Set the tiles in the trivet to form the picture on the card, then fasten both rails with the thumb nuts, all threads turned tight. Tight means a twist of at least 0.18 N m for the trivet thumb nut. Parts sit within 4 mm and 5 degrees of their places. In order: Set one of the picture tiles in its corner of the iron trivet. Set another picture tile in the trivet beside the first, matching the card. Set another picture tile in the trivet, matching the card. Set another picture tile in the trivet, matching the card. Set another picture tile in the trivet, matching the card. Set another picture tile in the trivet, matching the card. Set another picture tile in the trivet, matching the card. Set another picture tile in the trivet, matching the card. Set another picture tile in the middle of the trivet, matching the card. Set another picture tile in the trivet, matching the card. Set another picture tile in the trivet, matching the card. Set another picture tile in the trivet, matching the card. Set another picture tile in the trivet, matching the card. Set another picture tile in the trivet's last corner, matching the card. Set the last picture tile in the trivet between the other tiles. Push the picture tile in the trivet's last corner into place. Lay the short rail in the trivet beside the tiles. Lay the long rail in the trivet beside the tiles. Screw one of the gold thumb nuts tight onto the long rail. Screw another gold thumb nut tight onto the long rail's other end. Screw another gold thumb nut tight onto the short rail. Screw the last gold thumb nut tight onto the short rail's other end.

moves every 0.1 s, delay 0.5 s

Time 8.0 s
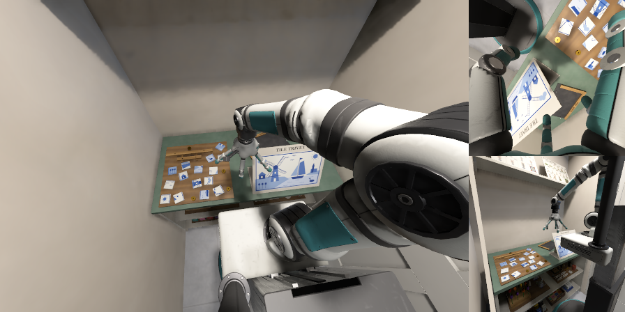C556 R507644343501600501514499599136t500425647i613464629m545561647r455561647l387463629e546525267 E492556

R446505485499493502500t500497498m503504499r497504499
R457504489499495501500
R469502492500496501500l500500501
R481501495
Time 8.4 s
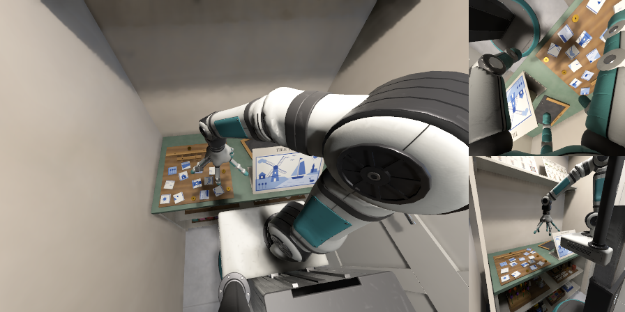C556 R481647335502600501501499600121t500430648i612464630m540555648r460555648l389464630e539526276 E492556

R489500496l500500501
R495500498
hold
R501499500l499500499
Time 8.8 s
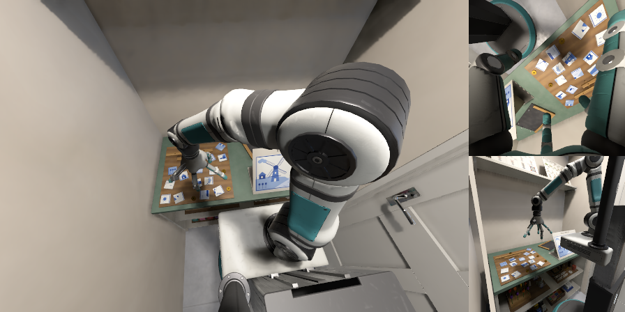C556 R461649330501600500492500600130t500427646i613463629m543559647r458559647l387463629e529527281 E492556

hold
hold
Rl498499498
R502499500
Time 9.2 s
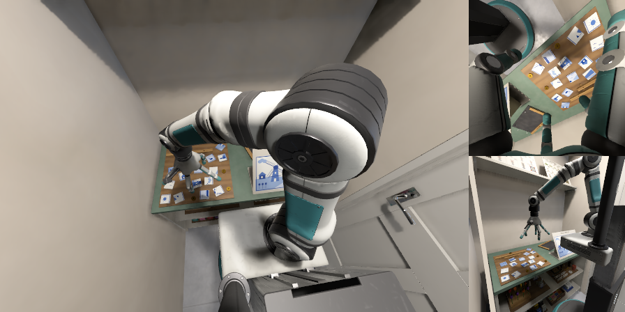C556 R458649329500600500492500600130t500427646i613463629m543559647r457559647l388464630e527528282 E492556

R503498500
Rl500500499
hold
R501500499
hold
R501501499l500500501
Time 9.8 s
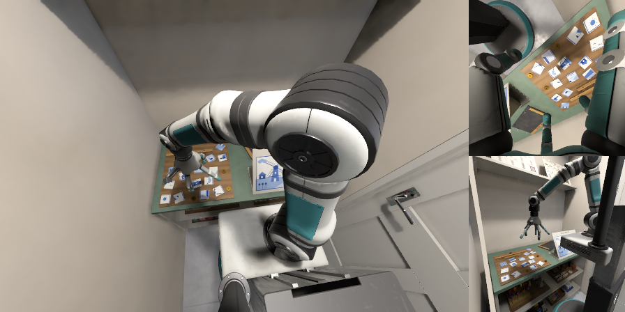C556 R458649329500600500492500600130t500427646i613463629m543559647r457559647l387463629e527528282 E492556

R501505499e499506500
R501512500l500500501e500514500
R501518500e500520500
R501523500e498522501
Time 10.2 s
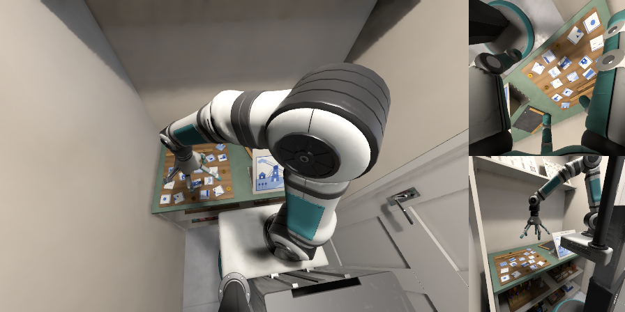C556 R458649329500600500492500600130t500427646i613463629m543559647r457559647l388464629e527528282 E492556

R501526499l499500499e497522502
R502523499e498521501
R502519500e500520500
R501518500e500520500
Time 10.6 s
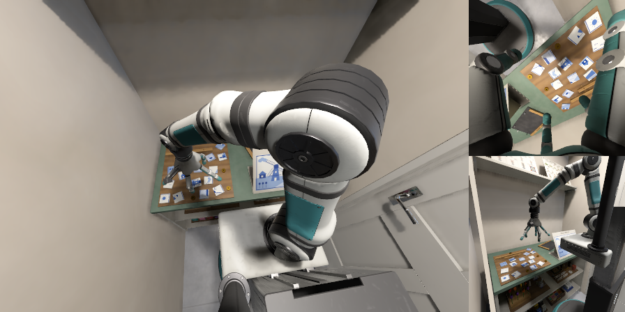C556 R458649329500600500492500600130t500427646i613463629m543559647r457559647l388464630e527528282 E492556

R501519499l498499498e499521500
R501519499e500521500
R501520500e500521500
R501520500e499521501
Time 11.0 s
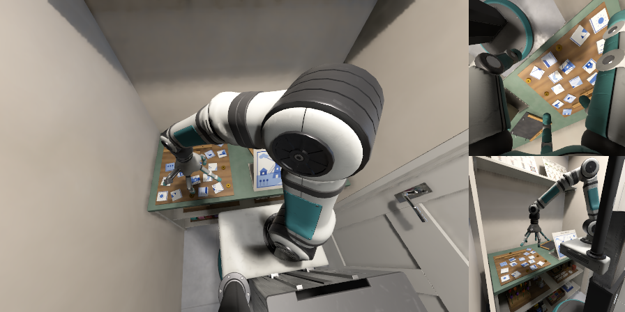C556 R458651329500600500492500600130t500427646i613463629m543559647r457559647l389464631e526528283 E492556

R501519500e499520500
R501519499e500520500
R502518499e500520500
R502514499e502519499
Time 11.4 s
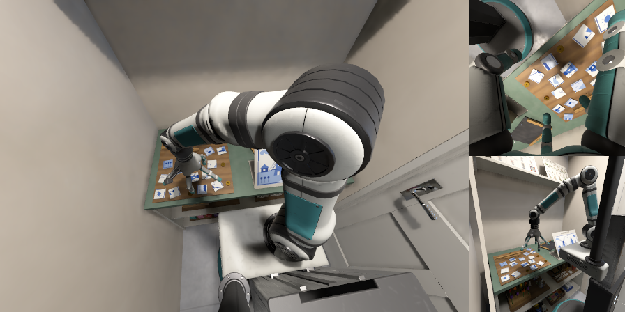C556 R458651329500600500492500600130t500427646i613463629m543559647r457559647l387463629e526528283 E492556

R501508500e502514498
hold
hold
hold
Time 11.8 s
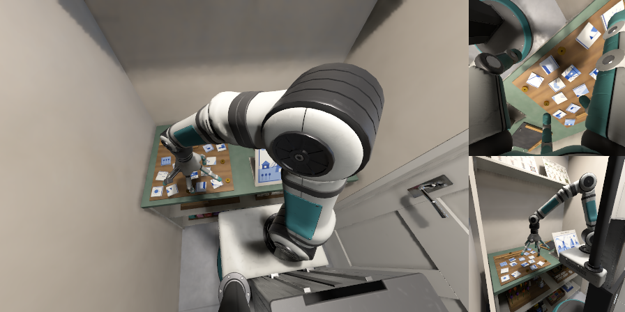C556 R458651329500600500492500600130t500427646i613463629m543559647r457559647l387463629e526528282 E492556

hold
hold
R502505503t500504500m498498500r502498500
R504513508499499500500t500506500m497496500r503496500
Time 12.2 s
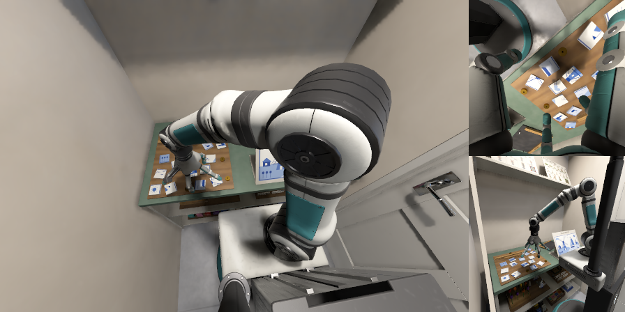C556 R458649329500600500492500600130t500427646i613463629m543559647r457559647l387463629e527528282 E492556

R506523515498499500500
R507532521497499500500m497496500r503496500
R509541526495499500500
R510546528493499500500t500502500
R509541522494499500500t500500501m499498500r501498500l501500500
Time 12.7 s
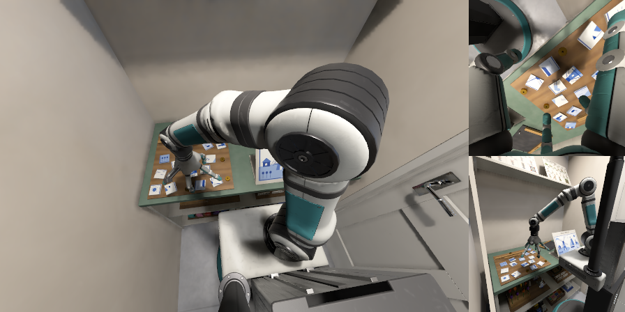C556 R458651330500600500491500600127t500429646i613463629m542558647r458558647l387463629e525528284 E492556

R506530514497499500500t500508501i497501503m494492500r506492500l503501502
R503519506499499500500t500501500i500500499m500499500r500499500l500501500
R502512501m501501500r499501500l498499498
R501505500500500500500i501500499m503504500r497504500l498499498
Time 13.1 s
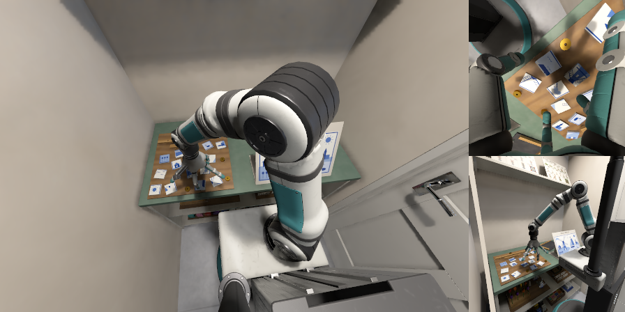C556 R462666340501600493490507599117t500433646i613463629m539554647r461554647l387463629e515535298 E492556

Ri504499496l498499498
Ri504499496l496499496
Rl496499496
hold
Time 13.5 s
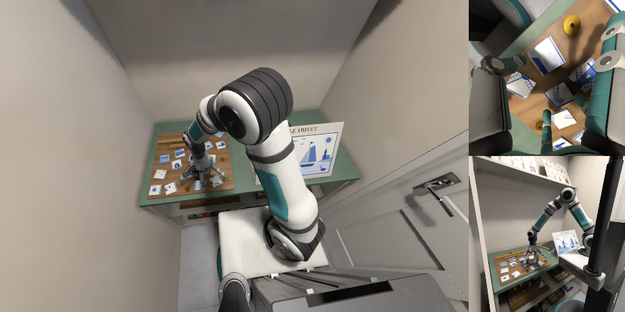C556 R463679345502599488488512599109t500437647i611464631m536550647r464550647l391465633e510540305 E492556

R499501498500504500500
R498503497500507500500
R498505498501507500500
R500506499
R501507499500502501500
